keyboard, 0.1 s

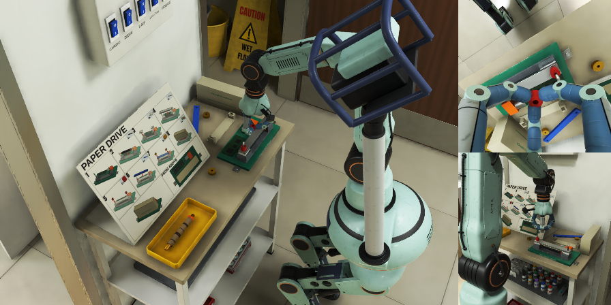R 73 1146 1200, -1 100 -1, -100 -1 -1, 13, tips 0 -14 131, 13 7 131, -13 7 131. Base. Camera 1272, 0 72 69, 100 0 0

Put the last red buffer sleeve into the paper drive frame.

> d11 r2 w24 x13
